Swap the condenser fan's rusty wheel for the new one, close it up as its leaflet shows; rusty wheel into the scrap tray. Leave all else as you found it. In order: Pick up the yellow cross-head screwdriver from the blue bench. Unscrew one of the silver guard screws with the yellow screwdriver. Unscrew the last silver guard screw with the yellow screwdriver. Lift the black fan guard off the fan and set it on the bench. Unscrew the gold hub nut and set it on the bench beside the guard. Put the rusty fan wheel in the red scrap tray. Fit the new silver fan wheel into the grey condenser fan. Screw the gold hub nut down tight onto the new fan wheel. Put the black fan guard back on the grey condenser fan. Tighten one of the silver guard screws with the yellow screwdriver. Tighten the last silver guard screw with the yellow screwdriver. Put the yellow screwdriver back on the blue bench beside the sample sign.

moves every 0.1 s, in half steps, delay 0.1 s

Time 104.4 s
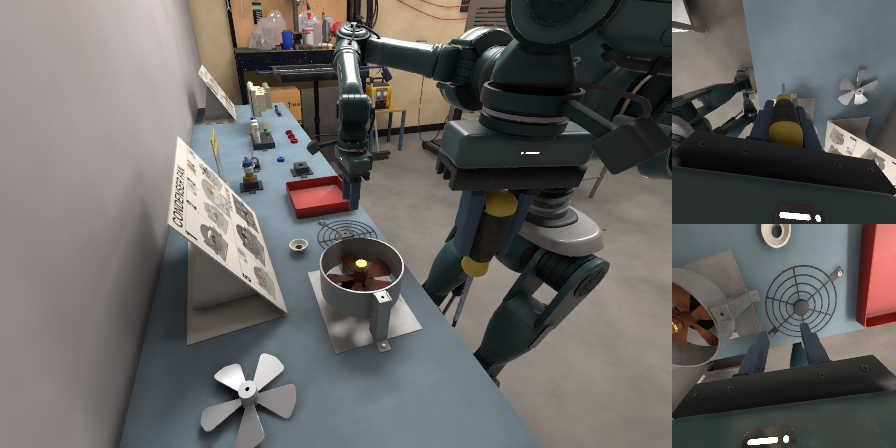C533 R506588412500600500477500597044e507510484 L536547317500600500400500496029e601503283

R509460382500566500500
R511484376500566500500e497490378
R509506378498566500500e505500378
R510536390498564500500e511516386
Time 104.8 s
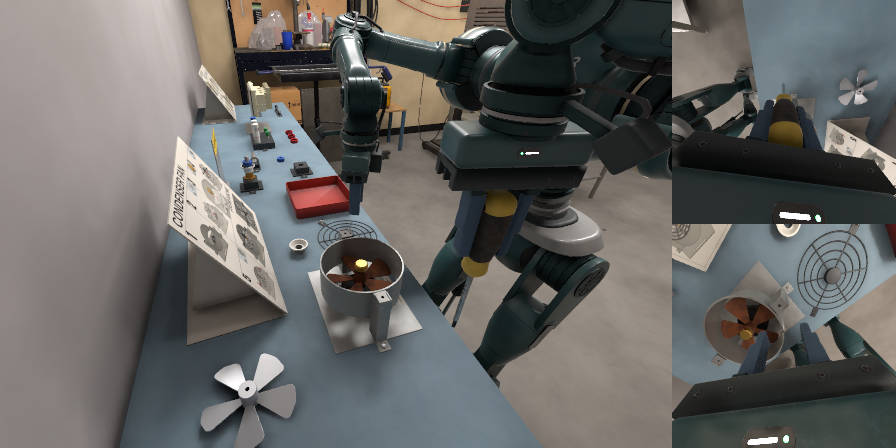C533 R508579388500600501524499597044e505506460 L536547317500600500400500496029e601502283

R506560410498560500500e514532402
R503568442498546500500e509542438
R499564474498532502500e503538468
R498544494498516502500
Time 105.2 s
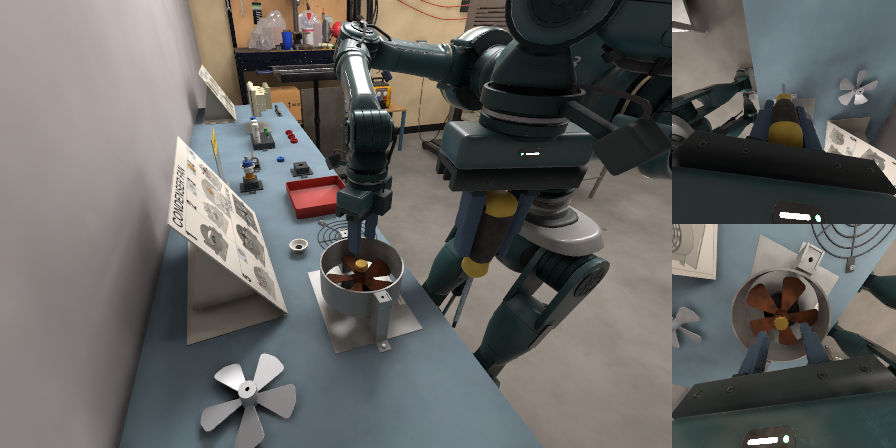C533 R510588369501600501561499579044e508511440 L536547317500600500400500496029e601502283

R500520500
R500508502
R500506502500500500500 L500500500
hold
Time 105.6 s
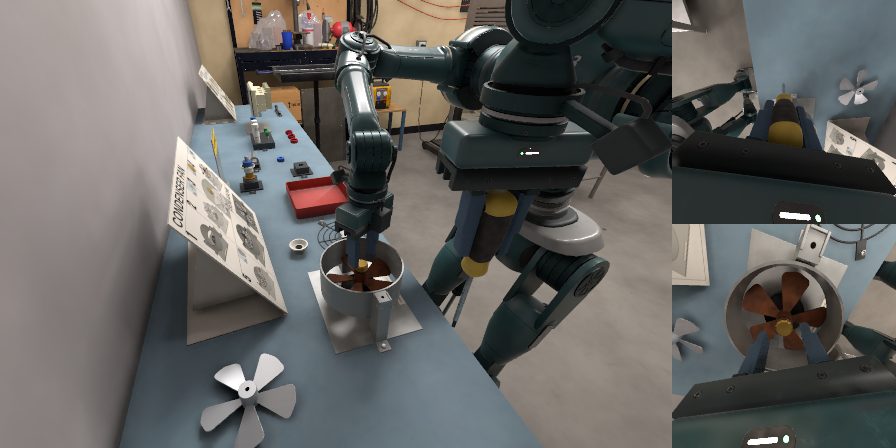C533 R510594368500600500567500574044e508514439 L536547317500600500400500496029e601502283

hold
hold
R500520500500472500500
R500538500502448500500
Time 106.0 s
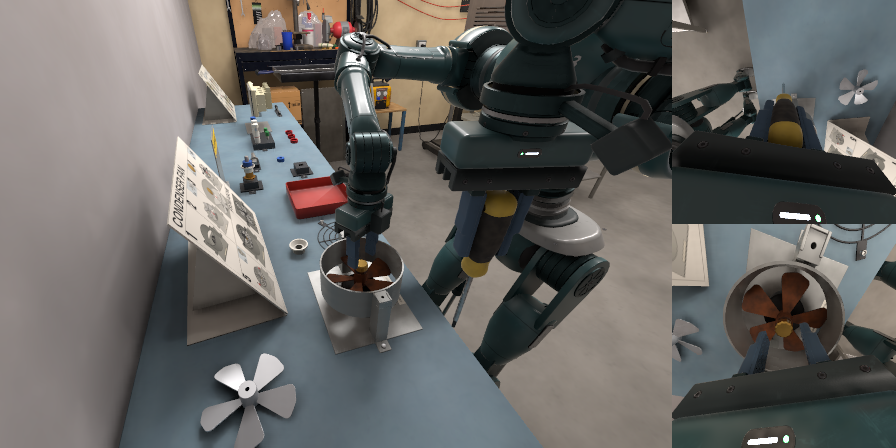C533 R510595368500600500566500575044e508515439 L536547317500600500400500496029e601502283

R500536500502458500500
R500520498500482500460
R500506500498498500460
R500502500500500500460
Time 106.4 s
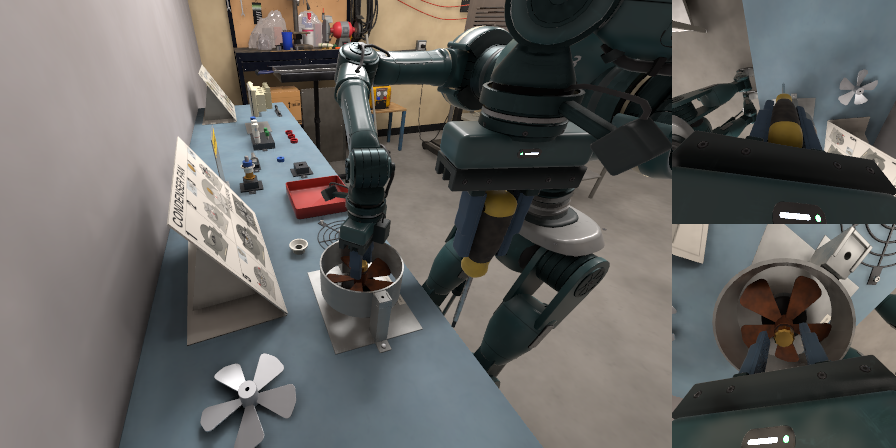C533 R510601368500600500546500589038e508519438 L536547317500600500400500496029e601502283

R500500500500500500467
R500500500
hold
R500500500500492500500
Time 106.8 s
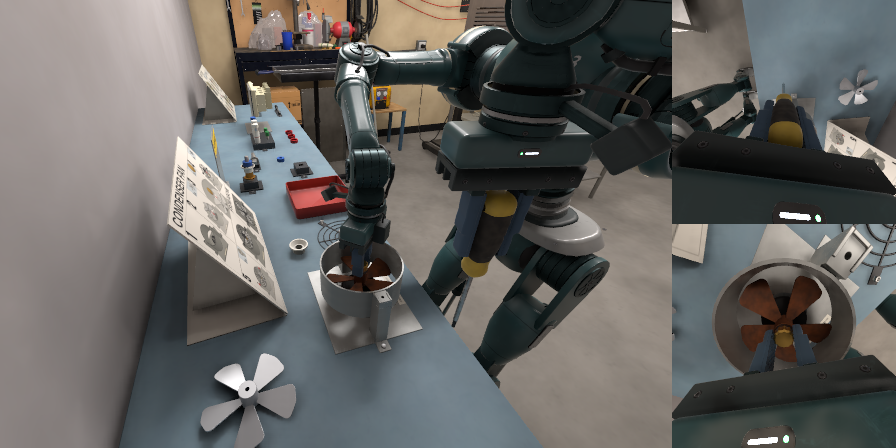C533 R510601368500600500546500589025e508519438 L536547317500600500400500496029e601502283

R500500500500452500500
R500500500500408500500
R500500500500384500500
R500500500502378500500
